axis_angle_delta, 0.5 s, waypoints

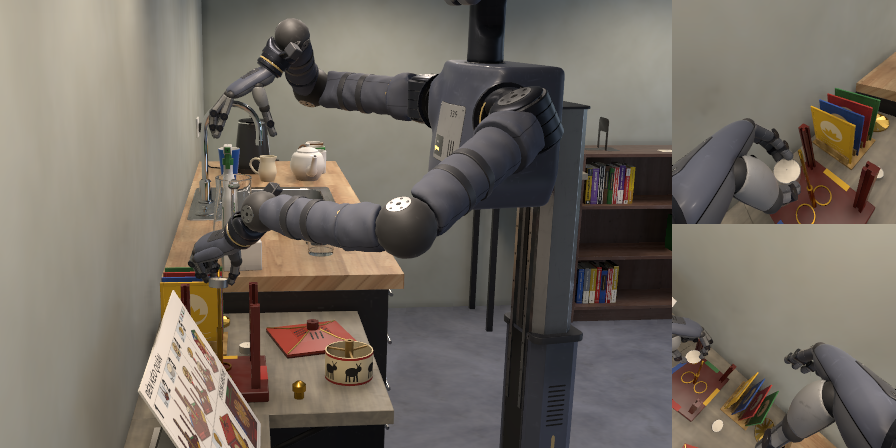R 494 -198 500, 0 0 -100, 100 0 0, 96, tips 15 -12 123, 21 106 124, 4 106 125, -13 107 122, -28 104 102. L 573 -28 241, -12 -40 -91, -85 52 -12, 29, tips 15 -25 124, 23 -66 125, 6 -72 126, -10 -43 56, -22 -42 51. Base. Camera 771 1583 735, -25 -94 -23, -97 26 1

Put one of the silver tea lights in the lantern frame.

right position: 0.0 0.0 0.0
left position: 0.0 0.0 -11.5; rotation: 0.08 -0.10 0.99 0.5; gripper: 1.4; thumb: -0.1 -0.6 -0.1; index: 0.0 0.0 0.0; middle: 0.0 0.6 -0.2; ring: 0.0 0.1 0.1; little: 0.1 0.1 0.2
base: 0.0 0.0 0.0
